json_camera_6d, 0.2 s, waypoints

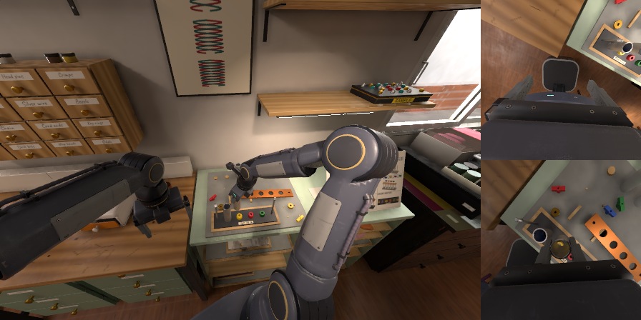R -18 165 720, -27 60 75, 58 -52 63, 33. L -214 194 493, 0 78 63, 88 -30 37, 110. Base. Camera 737, 0 -77 -63
{"right": {"position": [-0.018, 0.165, 0.720], "rotation": [-0.771, -0.603, 0.205, 0.575, -0.522, 0.629], "gripper": 0.033}, "left": {"position": [-0.214, 0.194, 0.493], "rotation": [-0.482, -0.553, 0.680, 0.876, -0.304, 0.374], "gripper": 0.110}, "base": [0.000, 0.000, 0.000]}

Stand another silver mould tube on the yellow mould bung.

{"right": {"position": [-0.008, 0.190, 0.717], "rotation": [-0.790, -0.585, 0.183, 0.545, -0.534, 0.646], "gripper": 0.027}, "left": {"position": [-0.214, 0.194, 0.493], "rotation": [-0.482, -0.552, 0.680, 0.876, -0.304, 0.373], "gripper": 0.110}, "base": [0.000, 0.000, 0.000]}
